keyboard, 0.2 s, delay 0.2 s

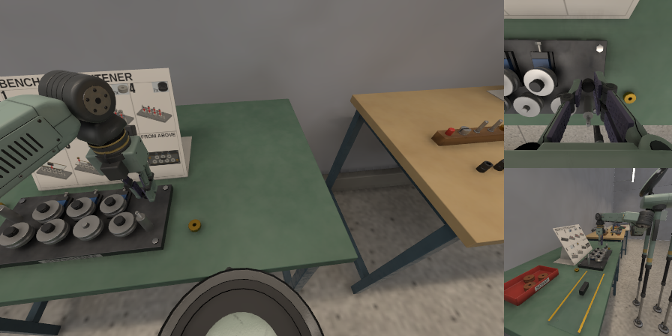R -258 410 288, 1 100 0, 99 -1 12, 19. Base. Head -7 49. Camera 496, 0 75 66, 100 0 0

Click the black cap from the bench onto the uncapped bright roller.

> a36 r9 s24 x10
